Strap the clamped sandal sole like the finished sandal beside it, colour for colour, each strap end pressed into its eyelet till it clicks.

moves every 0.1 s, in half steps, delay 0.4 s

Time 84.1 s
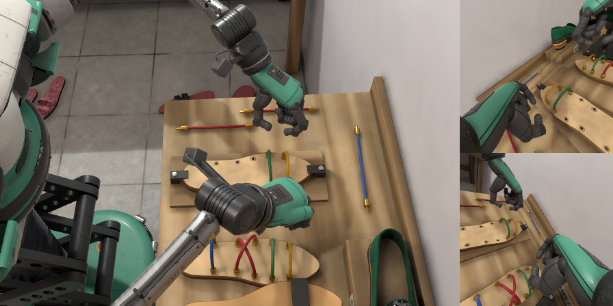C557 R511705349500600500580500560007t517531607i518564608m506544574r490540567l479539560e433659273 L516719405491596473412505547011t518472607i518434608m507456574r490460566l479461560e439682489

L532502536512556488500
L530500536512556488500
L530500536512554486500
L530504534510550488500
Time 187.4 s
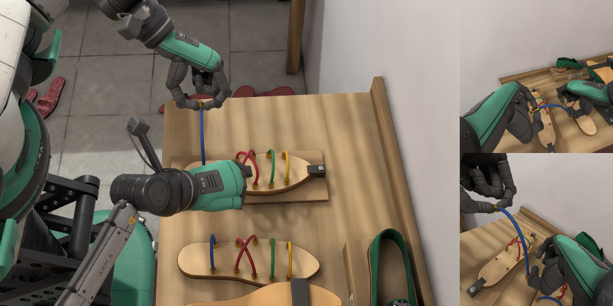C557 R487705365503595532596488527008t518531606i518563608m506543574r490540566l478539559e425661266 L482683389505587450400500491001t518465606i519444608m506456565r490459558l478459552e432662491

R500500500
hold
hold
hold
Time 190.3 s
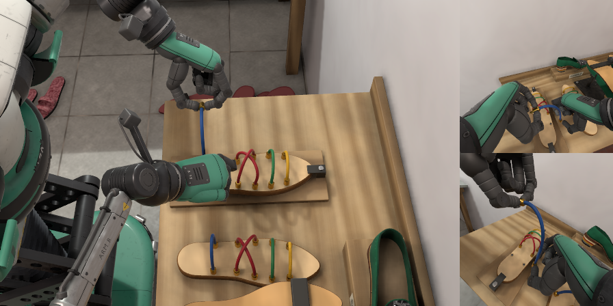C557 R482709371499595532596492527008t518531606i518563608m506543574r490540566l478539559e428660269 L482683389505587450400500491001t517466606i519444607m506456565r490458557l478459552e432663491

Rt500503500i501495500
Rt500503500i500495500
Ri500495500
Rt500503500i500495500
Rt500503500i501495499
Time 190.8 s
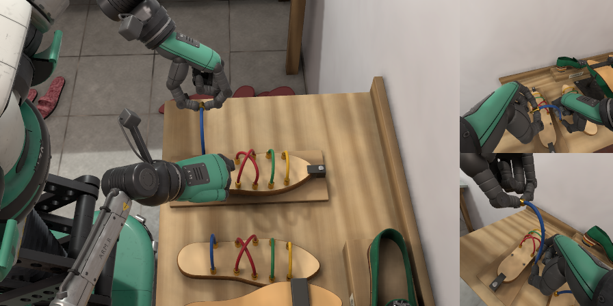C557 R482709371499595532596492527001t518534606i519557608m506543574r490540566l478539559e428660269 L482683389505587450400500491001t517466606i519444607m506456565r490458557l478459552e432663491

Rt500504499i501494498
Rt500499499i501497498
Rt500503498i501496497m500500499
Rt500505497i501494496m500500497r500501498l501500498
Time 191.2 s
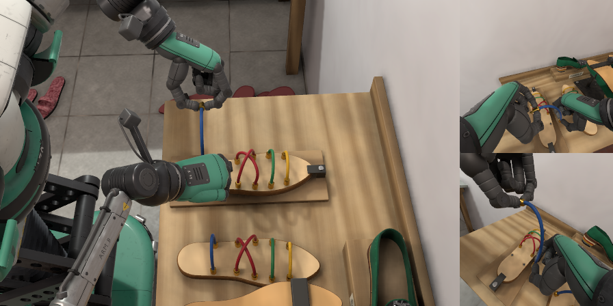C557 R482709371499595532596492527000t518536607i519553609m507543574r490540566l478539559e428660269 L482683389505587450400500491001t517466606i519444607m506456565r490458557l478459552e432663491

Rr500500497
Rm500500497r500500497l501500497
Rt500505498m500500497r500500497
Rt500506498i501494497m500500497r500500497l500500498
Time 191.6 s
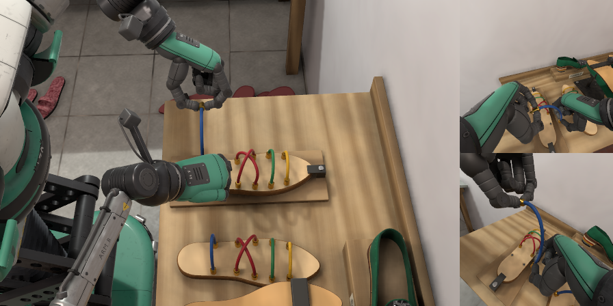C557 R482709371499595532596492527000t518536606i519552608m507543572r490540564l479539558e428660269 L482683389505587450400500491001t517466606i519444607m506456565r490458557l478459552e432663491

Rt500507497i501493496m500500497r500500497l500500498
Rm500500497l500501498
R500500500498500500500t500508496i501492495m500500497r500501498l500501498 Lt500499499i500502499
R500500500494500500500m500500497r500501498l500501498 Lt501500500i500501500
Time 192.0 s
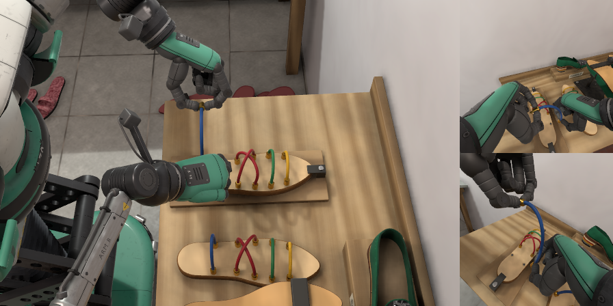C557 R482709371499595532596492527000t518536606i519552608m507544569r490540561l479539556e428660269 L482683389505587450400500491001t517466606i519444607m506456565r490458557l478459552e432663491

R500498500488500502500l500501498 Lt500501500i500499500
R500496502478500504500i496494496m500501498r499501498 Lt500502500i500498500
R500498502472498504500l500501499 L500496502t500503500i500497499
R500502504470498502500l500501499 L500488504t500503500i500496500r500500501
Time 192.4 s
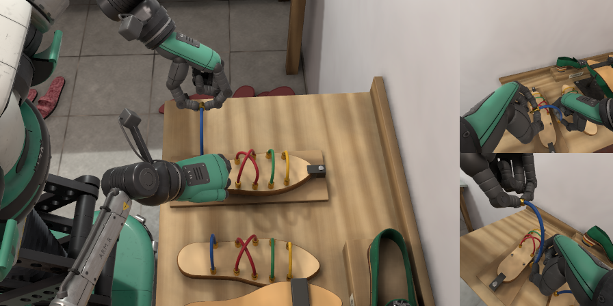C557 R482710371498595530596493527000t518536606i524550608m507544565r491541559l479540553e429659270 L482683389505587450400500491001t518466606i519444607m506456565r490458557l478459552e432663491

R502506506478496502500i502493495m500501499r500501499 L500478510i499496500m500501504r500500502l500501503
R506510510488494504500e518484528 L500472514502502500500i499497501m500500506r500503504
R508516512496492504500r500501499 L506484526508510498500m500500506r500502506l500501503
R510518514500492504500 L516508538516522496500t500499500m500500505r500500504l500500503
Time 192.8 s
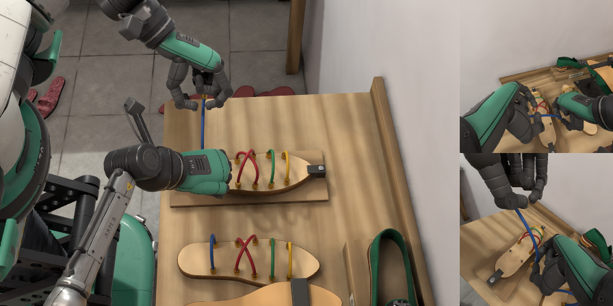C557 R482710371496599514596500528000t517537606i519551608m507545563r490542557l478542551e433654276 L482682390505587450400500491006t518469606i519441607m506456565r490458557l478459552e432662491

R510520514504492504500 L528534550524532494500i500499500r500499503l500500502
R512520514506492502500 L534556560532538492500r500500502
R510518512508494502500 L536568566536544490500m500500501r500500502l501500502
R506516508510496502500 L536572568538546488500m500500501r500500502
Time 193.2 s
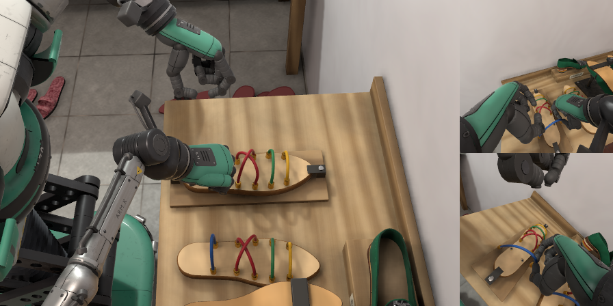C557 R483712373493599508594504533000t518537606i521551608m507545563r490543556l478542551e437652280 L483679395502589455400502498008t518470606i518438608m507456572r490460563l478460556e430663493

R504516506512498502500 L536572564536546488500e482522516
R504516504512498500500 L534570562536544490500l500501501
R504512504510500500500 L528558552530536492500
R504508502508500500500 L520542538522526494500
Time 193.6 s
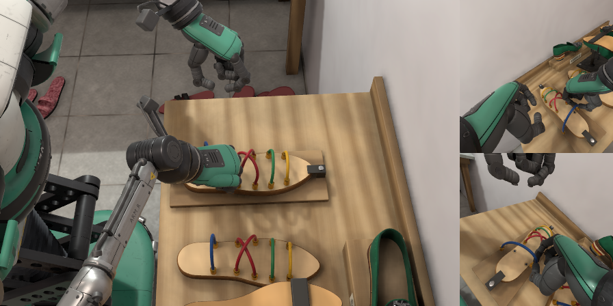C557 R485716375491599513593504537000t518537606i521551608m507545563r490543556l478542551e438656280 L490692408497597477404504528007t518469606i518437608m507457574r490459565l478460558e426670498

R502504502 L512522522512516496500
R500502500 L504508510
hold
hold
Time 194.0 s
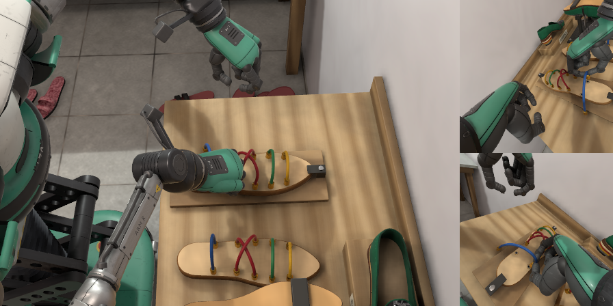C557 R486719376490597520593501538000t518537606i521551608m507545563r490543556l478542551e438658278 L496705420499600499415500553007t518469606i518437608m507457574r490459566l478461559e424674500

hold
hold
hold
hold
hold
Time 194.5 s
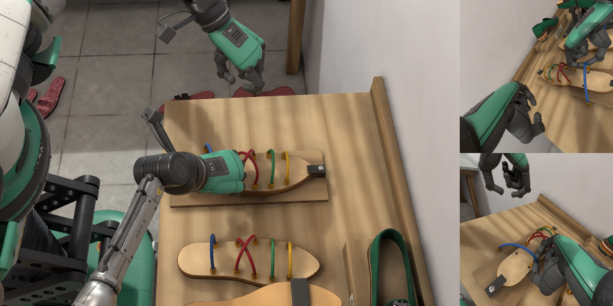C557 R486719377490597520593501538000t518537606i521551608m507545563r490543556l478542551e438659278 L496706421500600499416500554007t518469606i518437608m507457574r490459566l478461559e424674500

R500502502492500496500
R500506504484500492500
R500508504484500492500
R500506502
R500506498
R498506498
R498508500
